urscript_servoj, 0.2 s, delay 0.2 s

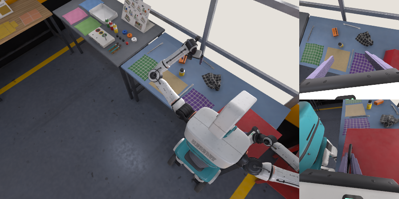R joints 107 68 -123 142 -76 36 -20, 267 -77 158, -5 68 -73, 97 -13 -18, 12. L joints 169 73 -132 99 100 -105 39, 409 473 429, 35 13 -93, 34 -94 0, 128. Torso joints 401. Base. Camera -401 -15 1489, 29 39 -87, 71 -70 -8
servoj([1.8643, 1.1886, -2.1551, 2.4780, -1.3257, 0.6220, -0.3495]) # right
rq_move(231) # right
servoj([2.9518, 1.2739, -2.2992, 1.7362, 1.7473, -1.8326, 0.6838]) # left
rq_move(0) # left
set_torso([0.401])
set_base([0.000, 0.000, 0.0000])

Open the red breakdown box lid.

servoj([1.8689, 1.1995, -2.1491, 2.4832, -1.3128, 0.6292, -0.3491]) # right
rq_move(239) # right
servoj([2.9537, 1.2749, -2.2986, 1.7391, 1.7472, -1.8343, 0.6856]) # left
set_base([0.000, 0.000, -0.0001])
